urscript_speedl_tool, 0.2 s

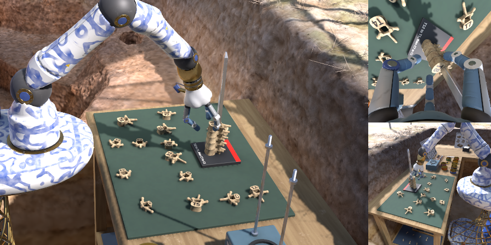R 128 975 1611, 31 95 7, 91 -32 25, 57, tips 0 -28 147, 35 20 147, -35 20 147. Base. Camera 1110, 3 52 86, 100 -6 0

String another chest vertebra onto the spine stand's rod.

speedl(in_tool([0.017, -0.105, -0.072, 0.03, 0.03, -0.13]), a=5)
rq_move(152)
set_thumb([0.000, 0.000, 0.000])
set_index([0.000, 0.000, 0.000])
set_middle([0.000, 0.000, 0.000])
set_base([0.000, 0.000, 0.00])
